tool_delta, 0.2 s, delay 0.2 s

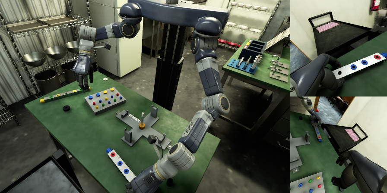R -251 470 637, 0 100 0, -14 0 -99, 44, tips 15 17 124, 24 76 126, 7 76 125, -10 40 66, -21 39 60. L 0 655 255, -26 93 28, 73 0 68, 27, tips 15 -26 124, 24 -68 125, 6 -68 125, -10 -40 60, -21 -40 55. Base. Camera 1527, 4 64 77, 100 -6 0

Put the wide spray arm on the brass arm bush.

R500500500500500500499t501499500i500500500m500500500r500500500l500500500 L533519466501500499485t503473491i498515496m500514495r500499497l500499498 B500500500
